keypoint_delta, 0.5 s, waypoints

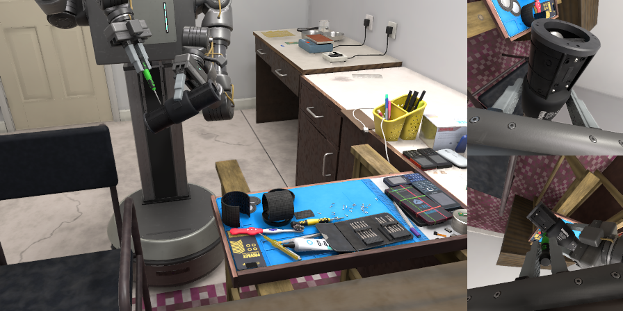R -248 286 1084, 38 85 -38, 63 7 78, 16. L -138 376 1041, -12 64 -76, -36 -74 -57, 69. Camera 611, -1 46 89, 100 3 0

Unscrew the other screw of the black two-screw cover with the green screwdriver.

R498501500513509532503485471 L500500501507512510493485488
